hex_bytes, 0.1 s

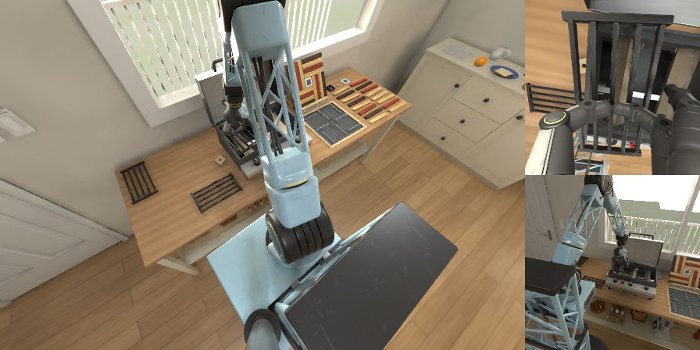R -135 746 727, -7 100 2, 77 4 64, 0, tips 0 -13 160, 30 95 176, 0 9 162, -30 94 177. Base. Camera 956, 0 85 53, 100 0 0

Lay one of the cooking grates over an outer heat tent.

80A83686680680C825FFF800800800800800800800800800800800800800800800
